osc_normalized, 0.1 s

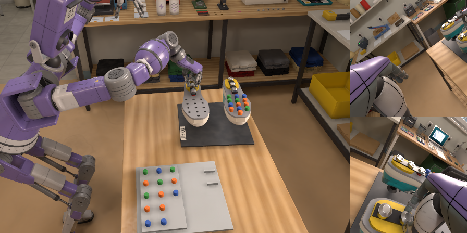R 680 -6 167, 1 0 -100, 96 -29 1, 7, tips 8 31 123, 17 61 125, 7 45 63, -11 43 55. L 422 331 358, 0 0 -100, -100 0 0, 96, tips 15 12 123, 21 -106 124, 4 -106 125, -13 -107 122. Base. Camera 494 -1205 911, 7 79 -60, 100 -10 -1

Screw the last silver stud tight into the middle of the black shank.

[0.000, 0.000, 0.000, 0.000, 0.000, 0.000, 1.00, -0.029, -0.096, 0.061, -0.021, 0.089, 0.059, 0.000, 0.000, 0.000, 0.000, 0.000, 0.000, 0.000, 0.000, 0.000, 0.000, 0.000, 0.000, -1.00, 0.000, 0.000, 0.000, 0.000, 0.000, 0.000, 0.000, 0.000, 0.000, 0.000, 0.000, 0.000, 0.000, 0.000, 0.000]
